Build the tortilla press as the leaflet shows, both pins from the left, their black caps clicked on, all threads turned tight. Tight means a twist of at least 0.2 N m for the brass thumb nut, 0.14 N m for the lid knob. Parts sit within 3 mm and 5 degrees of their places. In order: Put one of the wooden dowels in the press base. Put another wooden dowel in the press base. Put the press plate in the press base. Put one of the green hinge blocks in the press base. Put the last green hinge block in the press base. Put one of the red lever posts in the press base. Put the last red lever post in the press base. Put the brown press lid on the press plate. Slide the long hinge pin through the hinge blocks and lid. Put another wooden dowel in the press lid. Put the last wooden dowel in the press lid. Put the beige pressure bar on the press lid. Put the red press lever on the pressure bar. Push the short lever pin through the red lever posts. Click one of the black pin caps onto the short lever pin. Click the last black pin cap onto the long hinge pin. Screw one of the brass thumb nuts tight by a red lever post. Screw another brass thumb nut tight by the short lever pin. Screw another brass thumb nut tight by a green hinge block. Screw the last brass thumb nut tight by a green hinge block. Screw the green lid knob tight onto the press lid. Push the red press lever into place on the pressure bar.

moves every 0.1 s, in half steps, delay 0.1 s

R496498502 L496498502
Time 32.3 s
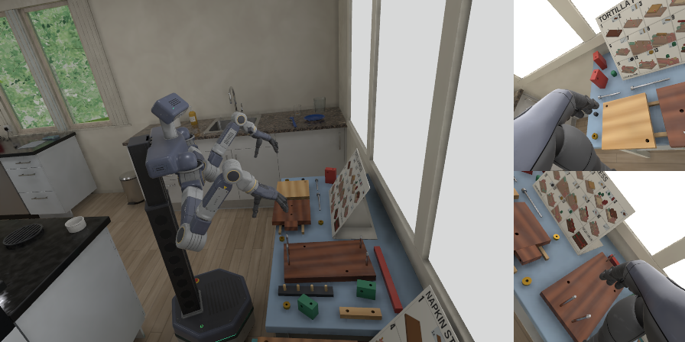C526 R491656479500600500595500530096t515488623i521606624m504606625r487607622l472604602e418662458 L491647601500600500405500470096t515512623i521394624m504394625r487393622l472396602e418647566

R496494502 L496494502
R499480501e500482500 L499482501e500482500
R499464501e500466500 L499464501e500466500
R496452502e503456500 L496452502e501456501
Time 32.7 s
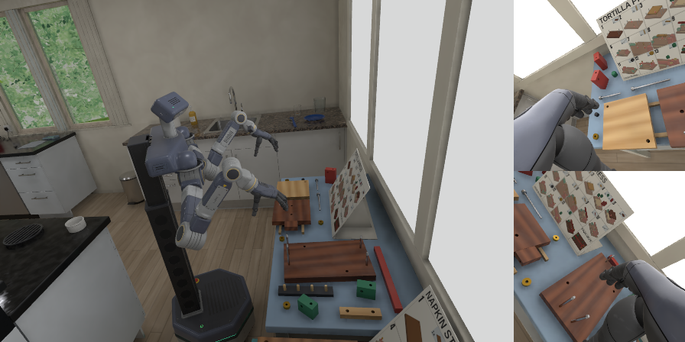C526 R491653479500600500595500530096t515488623i521606624m504606625r487607622l472604602e418660458 L491644601500600500405500470096t515512623i521394624m504394625r487393622l472396602e418645566

R496448502e504454498 L496448502e503454500
R497450503e504454498 L497452503e501456501
R497458503e500460500 L497460503e500460500
R497460500e500462500 L497460503e500462500
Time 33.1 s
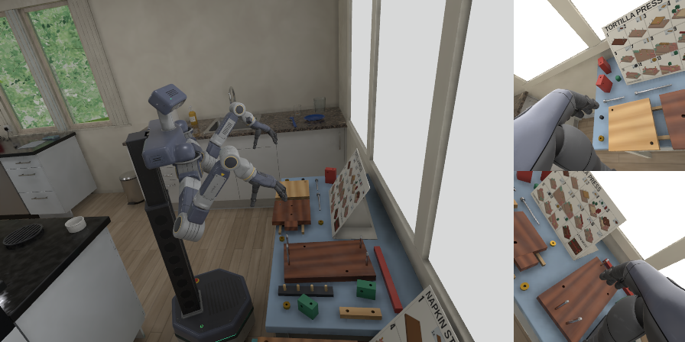C526 R491643479500600500595500530096t515488623i521606624m504606625r487607622l472604602e418650458 L491633601500600500405500470096t515512623i521394624m504394625r487393622l472396602e418635566

R497462500e500464500 L496462502e500464500
R496472502e497472503 L496472502e496470499
R497488503e496486504 Le496484499
hold
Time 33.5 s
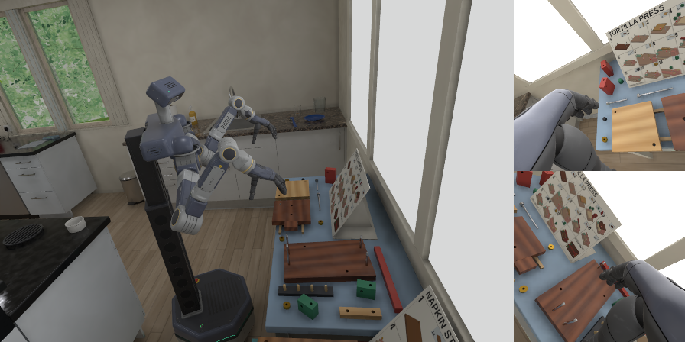C526 R491636479500600500595500530096t515488623i521606624m504606625r487607622l472604602e418642458 L491627602500600500405500470096t515512623i521394624m504394625r487393622l472396602e418627566

hold
hold
L497496500
R496496502
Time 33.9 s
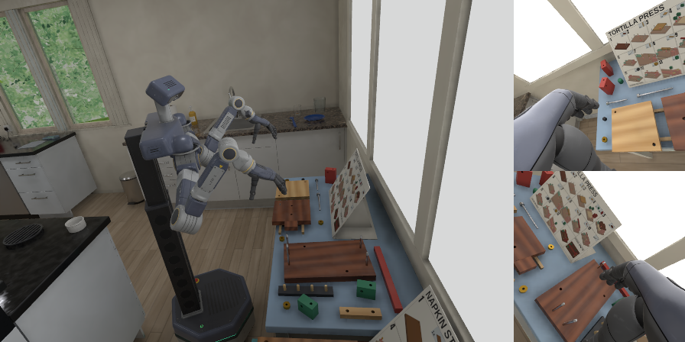C526 R491636479500600500595500530096t515488623i521606624m504606625r487607622l472604602e418642458 L491627601500600500405500470096t515512623i521394624m504394625r487393622l472396602e418627566

L497494503499500499500
L502490504497498494500
L507482507494496492500e513504510
L512472508493496487500e524504518
